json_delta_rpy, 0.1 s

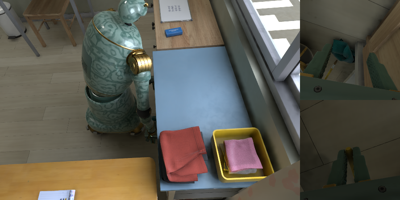R 168 -374 101, -8 -23 -97, -82 56 -6, 12. L 356 38 211, -6 -38 -92, 96 -27 4, 60. Base. Camera -56 -975 1695, 20 51 -83, 89 -45 -6

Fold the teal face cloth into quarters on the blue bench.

{"right": {"position": {"x": 2.3, "y": -1.3, "z": -5.0}, "rotation": {"roll": 0.2, "pitch": -0.1, "yaw": 0.5}, "grip": 0.00}}
